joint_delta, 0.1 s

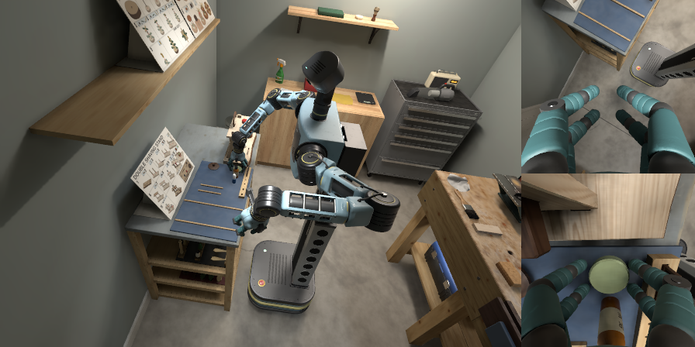R joints 56 55 -101 94 -116 54 51, 394 -281 28, 0 0 -100, -100 3 0, 51, tips 19 -34 131, 19 34 131, -19 34 131, -19 -34 131. L joints 73 135 -67 133 -59 75 -155, 264 420 399, 24 -26 -93, -87 -48 -9, 21, tips 19 18 131, 19 -19 131, -19 -19 131, -19 18 131. Torso joints 871. Base. Camera 240 979 1155, 0 -74 -67, -99 -10 11

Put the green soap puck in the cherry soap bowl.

R500500500500500500500481t500509499i500489500m500489500r500510500 L499499500499500501501501t500500500i500500500m500500500r500500500
